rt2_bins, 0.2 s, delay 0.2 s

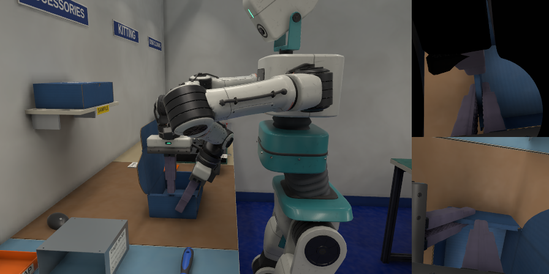R 414 115 100, -1 -1 -100, 100 0 -1, 0. L 386 116 41, 47 0 -88, 0 -100 0, 8. Base. Camera 244 946 449, 8 -97 -21, -100 -8 1

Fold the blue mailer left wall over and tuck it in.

0 128 128 123 128 128 128 255 128 128 128 128 128 128 255 128 128 128
